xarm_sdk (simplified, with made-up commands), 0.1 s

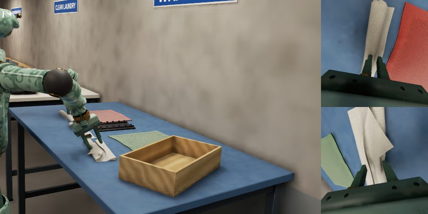R 459 -294 33, 43 -2 -90, -90 5 -43, 44. L 552 304 38, 1 0 -100, 100 -1 1, 14. Base. Camera -99 -1630 496, 54 82 -20, 84 -54 6
right.set_servo_cartesian([458.9, -293.9, 33.2, -154.8, 0.1, -93.4])
right.set_gripper_position(340)
left.set_servo_cartesian([551.8, 304.3, 37.9, 179.5, 0.3, 89.7])
left.set_gripper_position(106)
base.move(0.0, 0.0, 0.0)

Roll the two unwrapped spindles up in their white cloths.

right.set_servo_cartesian([466.6, -295.5, 37.9, -157.1, -0.2, -94.9])
right.set_gripper_position(339)
left.set_servo_cartesian([552.0, 304.3, 37.4, 179.5, 0.3, 89.7])
